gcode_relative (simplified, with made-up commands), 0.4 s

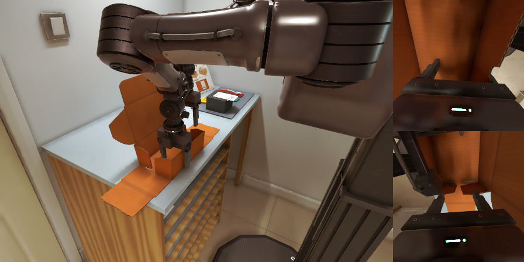R 466 -99 102, -10 0 -99, 99 -4 -10, 70. L 431 41 17, -4 0 -100, -100 2 4, 90. Base. Camera 85 568 513, 39 -77 -51, -88 -47 4

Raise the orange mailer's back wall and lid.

T1 G91 G1 X-6.2 Y0.1 Z-8.3 A0.0 B-7.6 C0.0 S70.0
T2 G91 G1 X0.0 Y0.0 Z0.0 A0.0 B0.0 C0.0 S90.0
